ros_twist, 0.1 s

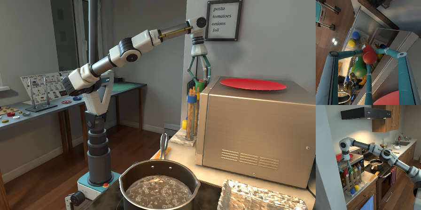R 705 65 1191, 18 -1 -98, 98 -1 18, 44, tips 0 -25 198, 25 18 199, -23 17 199. Base. Camera 949 -994 1384, -41 86 -29, 90 44 2

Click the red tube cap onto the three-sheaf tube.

twist: {linear: {x: -0.060, y: 0.005, z: 0.093}, angular: {x: 0.00, y: 0.00, z: 0.00}}
gripper: {position: 0.050}
thumb: {thumb_x: 0.000, thumb_y: -0.056, thumb_z: 0.005}
index: {index_x: 0.021, index_y: 0.002, index_z: -0.003}
middle: {middle_x: -0.032, middle_y: 0.008, middle_z: 0.000}
cmd_vel: {linear: {x: 0.000, y: 0.000}, angular: {z: 0.00}}
